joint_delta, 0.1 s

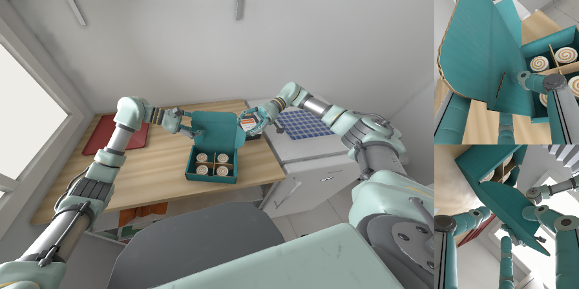R joints 68 55 -69 74 -71 105 50, 489 -239 1003, -22 88 -42, -23 37 90, 51, tips 0 -33 147, 29 16 147, -29 16 147. L joints 54 12 -36 84 122 -97 71, 527 -74 1014, -13 -88 -46, -99 15 -1, 7, tips 0 14 144, 9 -5 144, -9 -7 144. Torso joints 366. Base. Head -15 48. Camera 102 -22 1399, 64 -17 -75, -26 -97 0

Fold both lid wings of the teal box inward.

R506494495485495515486501t500499500i501500500m500500500 L495501502511485510504493t500485492i498510496m501512496 B500500500
